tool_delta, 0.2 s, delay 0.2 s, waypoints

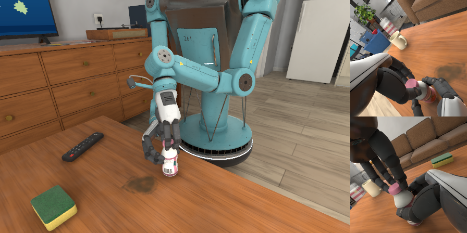R -28 334 450, 59 34 -73, -77 0 -63, 36, tips 16 22 124, 21 74 125, 4 72 125. L -28 289 444, -1 100 1, -34 -1 94, 23, tips 21 -27 124, 23 -64 125, 4 -65 124. Camera 837, -1 43 90, 100 3 0

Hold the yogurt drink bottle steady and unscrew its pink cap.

R497500500500499501486t503538485i500472491m500484494 L500502499500499499486t497472490i499514495m502512495
